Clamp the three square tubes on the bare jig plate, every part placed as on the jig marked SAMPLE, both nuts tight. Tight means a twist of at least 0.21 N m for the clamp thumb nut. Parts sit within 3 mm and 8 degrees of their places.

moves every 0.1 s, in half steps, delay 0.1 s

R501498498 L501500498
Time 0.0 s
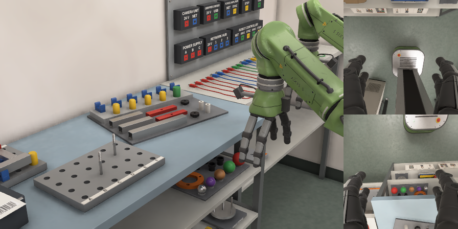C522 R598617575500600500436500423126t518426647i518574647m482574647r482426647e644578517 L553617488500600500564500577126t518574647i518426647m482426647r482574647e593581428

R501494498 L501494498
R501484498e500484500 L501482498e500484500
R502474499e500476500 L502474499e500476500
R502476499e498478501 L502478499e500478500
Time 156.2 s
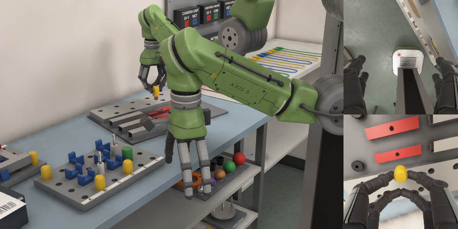C522 R477628631500600501413500451018t518483646i518517646m482505642r482495642e526594575 L505613452500600500473500596126t518574647i518426647m482426647r482574647e577576450

R462498384498484501500t500516493i500475489m500489494r500511494
R462500384498484499500t500515494i500477490m500491496r500510495
R460500384498482499500i500478491m500492496r500509496
R460500384498482501500t500514494
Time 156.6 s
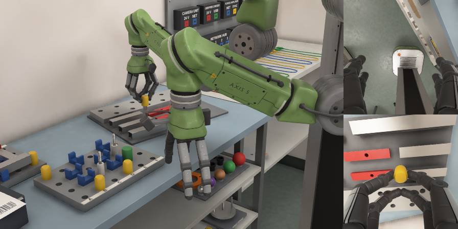C522 R468628606500600501420500440019t518483646i518518646m482506642r482495642e527594563 L505613452500600500473500596126t518574647i518426647m482426647r482574647e577576450

R460500382498482501500t500514495i500479492m500493497r500508497
R460498382498482501500t500513495i500480492r500507497
R461498386498484501500i500481492m500494497
R461500388498484501500t500512495i500482493m500495498r500506497
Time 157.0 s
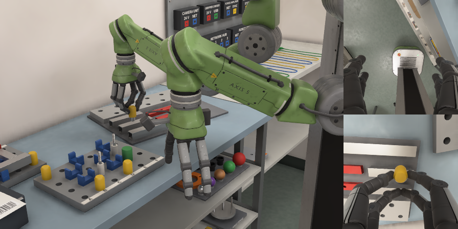C522 R459628581500600501428500430019t518483646i518518646m482506642r482494643e526594555 L505613452500600500473500596126t518574647i518426647m482426647r482574647e577576450

R466502399498484501500t500512496i500483494m500496499r500504498
R470506413498486501500t500511496i500484494
R478514433498490501500m500497498r500503498
R486522456498494501500t500510497i500485495m500498499r500502499
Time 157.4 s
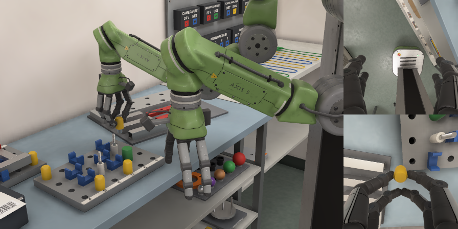C522 R451630561500600501436501423019t518482646i518518646m482507643r482494643e522595550 L505613452500600500473500596126t518574647i518426647m482426647r482574647e578576450

R494522477i500487495m500499499r500501499
R500510492499498502500t500509497
Ri500488496m500499500r500501500
Rt500508497i500489496m500501500r500499500
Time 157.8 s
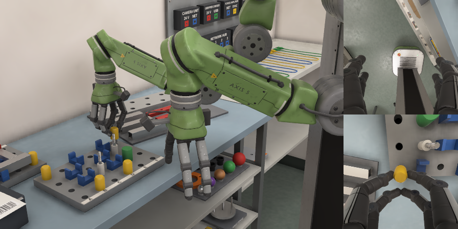C522 R450633557500600500438500422020t518482647i518518646m482507643r482493643e522597549 L505613452500600500473500596126t518574647i518426647m482426647r482574647e578576450

Rt500507497i500490497m500501501
Rm500502501r500499501
Rm500501500
Rt500510496i500486495m500497498r500503499
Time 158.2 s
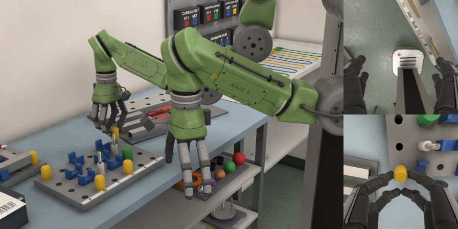C522 R450633557499600500438500422020t518482647i518518646m482508643r482492643e522597549 L505613452500600500473500596126t518574647i518426647m482426647r482574647e578576450

Rm500496498r500504498
Rt500511496i500484494m500495498r500506497
Rt500512496i500483494m500495499
R502500499i500482494r500506498
Ri500483494r500505498
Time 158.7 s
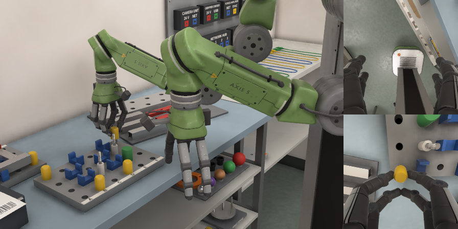C522 R450633557499600500438500422019t518483646i518518646m482506643r482494643e522597549 L505613452500600500473500596126t518574647i518426647m482426647r482574647e578576450

R501500502t500510496i500485494m500497499r500503499
R501500504t500508497i500488496m500501500r500500501
R502502501t500507498i500490497m500503501r500498501
R502502499t500506498i500492497m500504501r500497501
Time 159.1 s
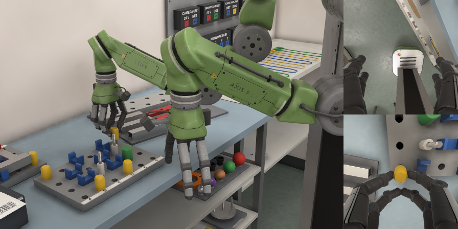C522 R450634557499600500438500422020t518482647i518518647m482508643r482493644e522597549 L505613452500600500473500596126t518574647i518426647m482426647r482574647e578576450

R502506499t500505499i500493498m500504502r500496501
R502510499i500494498m500504501r500496501
R502518499i500493498m500502501r500498501
R504524499
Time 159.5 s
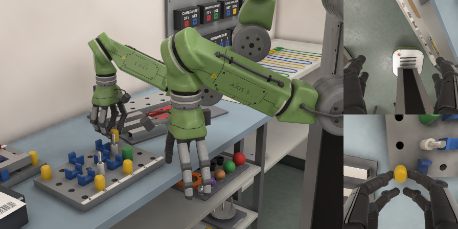C522 R450637557499600500438500422021t518482647i518518647m482512645r482489645e523599549 L505613452500600500473500596126t518574647i518426647m482426647r482574647e578576450

R502516499i500494498r500499500
R502504499t500504498m500501500r500499500
Ri500495499m500502501r500498501
Rt500503499r500498501
Rt500504499m500499500r500501500
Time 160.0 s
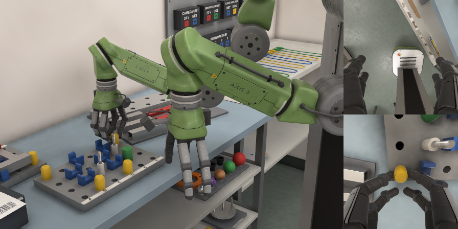C522 R450639557499600500438499422022t518481647i518519647m482512645r482488645e523599549 L505613452500600500473500596126t518574647i518426647m482426647r482574647e578576450

Rt500501499i500498499m500499499r500501499
Rt500499500i500501500r500500499
Rm500501500r500499500
Rt500498500i500502500m500503500r500497500
Rt500497500i500503500m500504500r500497500
Rt500494500i500506500m500508501r500492501
Ri500504500m500509501r500491501
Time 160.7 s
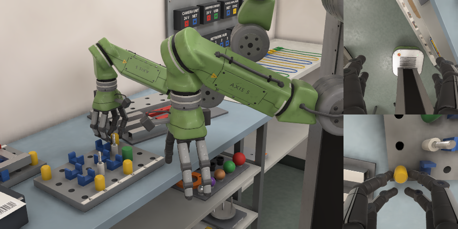C522 R450639557499600500438500422029t518478647i518523647m482516645r482485645e523599549 L505613452500600500473500596126t518574647i518426647m482426647r482574647e578576450

Rt500497500r500492502
Rm500505501r500494501
R502496499
R502484499
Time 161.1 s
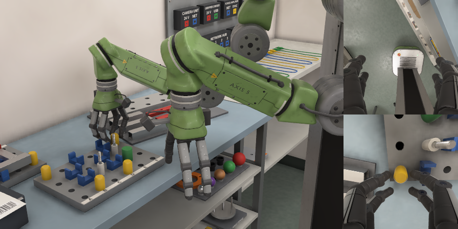C522 R450639557499600500438499422034t518475647i518525647m482524646r482476647e523599549 L505613452500600500473500596126t518574647i518426647m482426647r482574647e578576450

R502470501
R510460508500492500500m500501500
R521458515500482500500
R540468533500464500500
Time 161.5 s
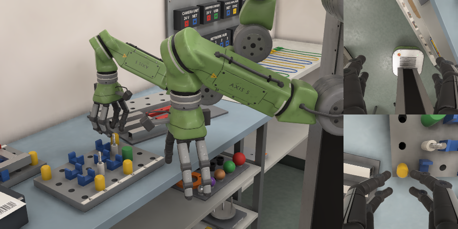C522 R452632559499600500443499418034t518475647i518525647m482525646r482475647e524597550 L505613452500600500473500596126t518574647i518426647m482426647r482574647e578576450

R557482549499448498500
R570492560501436498500
R576498564502430499500
R578500568502428499500
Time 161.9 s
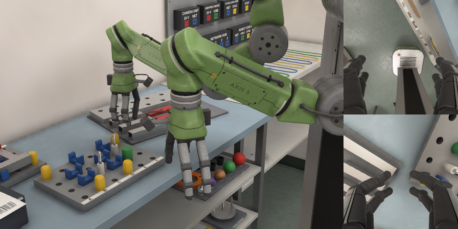C522 R465629571499600500484500401034t518475647i518525647m482525646r482475647e535594551 L505613452500600500473500596126t518574647i518426647m482426647r482574647e577576450

R578502568501426498500
R578506566501426498500
R575510563501430498500
R567518556502438499500
